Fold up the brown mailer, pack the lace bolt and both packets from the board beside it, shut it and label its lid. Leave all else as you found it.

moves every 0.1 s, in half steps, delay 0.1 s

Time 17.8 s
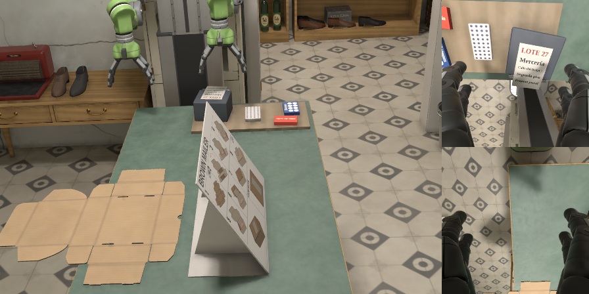C530 R399706738500600500600500497126t518426647i518574647m482574647r482426647e391667812 L482696730500600500400500503126t518574647i518426647m482426647r482574647e486658803

B500455500
B500459500
B500464500
B500470500
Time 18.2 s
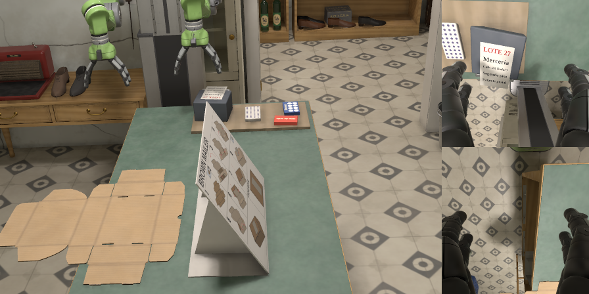C530 R380706739500600500600500497126t518426647i518574647m482574647r482426647e373667812 L463696730500600500400500503126t518574647i518426647m482426647r482574647e467658804

B500476500
B500481500
B500487500
B500493500
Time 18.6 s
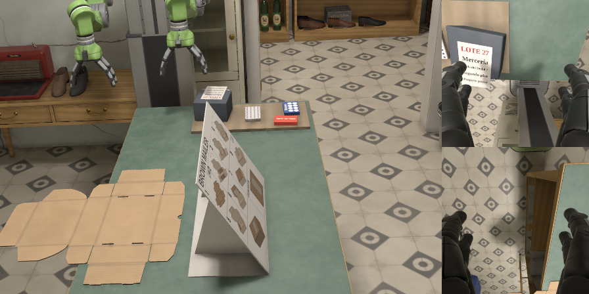C530 R370706739500600500600500497126t518426647i518574647m482574647r482426647e365667812 L453696731500600500400500503126t518574647i518426647m482426647r482574647e459658804

hold
hold
hold
hold
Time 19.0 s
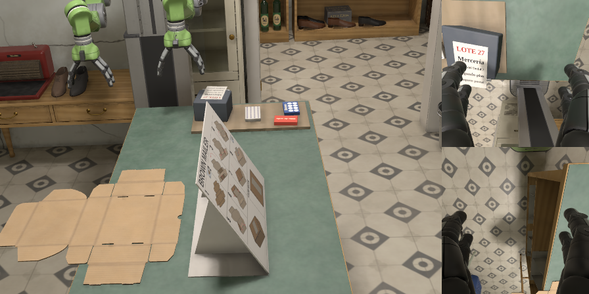C530 R369706739500600500600500497126t518426647i518574647m482574647r482426647e364667812 L452696731500600500400500503126t518574647i518426647m482426647r482574647e458658804

hold
hold
B500499502
B500496506
